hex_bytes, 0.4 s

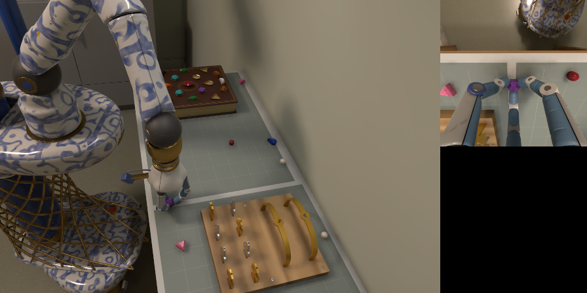R -82 694 471, 0 100 0, 26 0 96, 19, tips 0 -17 147, 15 8 148, -16 9 148. Base. Camera 711, 5 72 70, 100 -7 0

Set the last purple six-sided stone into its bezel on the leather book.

7FF80179D800800800FA88008277EA7D27E17ED8267EA7E3800800800
